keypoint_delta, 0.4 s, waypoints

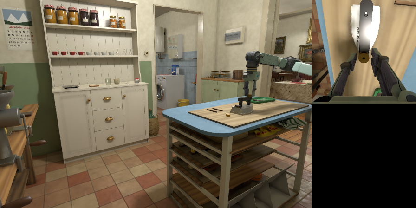R 639 213 1216, 0 100 0, -56 0 83, 37. Base. Camera 1129, -1 22 98, 100 3 0

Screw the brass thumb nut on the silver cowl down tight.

R500499500525501543474501457 B500500500
